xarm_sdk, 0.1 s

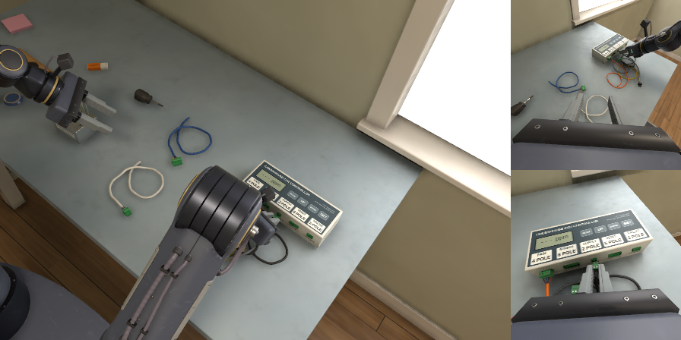R 587 -195 46, 70 -18 -69, -25 -97 0, 9. L 485 206 217, 44 -63 -64, -82 -58 0, 46. Camera 53 -392 969, 55 27 -79, 55 -83 9
right.set_servo_cartesian([587.2, -195.1, 46.4, -179.7, -46.6, -14.9])
right.set_gripper_position(73)
left.set_servo_cartesian([485.0, 206.4, 217.2, -179.9, -50.2, -55.0])
left.set_gripper_position(354)

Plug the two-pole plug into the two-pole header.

right.set_servo_cartesian([592.4, -194.7, 46.8, -179.6, -45.7, -15.0])
right.set_gripper_position(0)
left.set_servo_cartesian([485.1, 206.5, 217.1, -179.9, -50.2, -54.9])
